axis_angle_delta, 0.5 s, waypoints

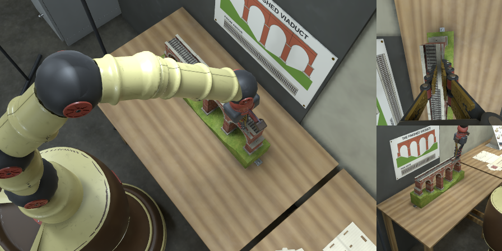R 613 -173 251, 18 0 -98, -98 2 -18, 9. Base. Camera 223 -429 1298, 22 31 -93, 78 -63 -3

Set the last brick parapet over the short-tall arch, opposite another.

position: -0.2 0.2 -0.6; rotation: -0.05 0.99 0.13 0.1; gripper: 0.0
base: 0.0 0.0 0.0
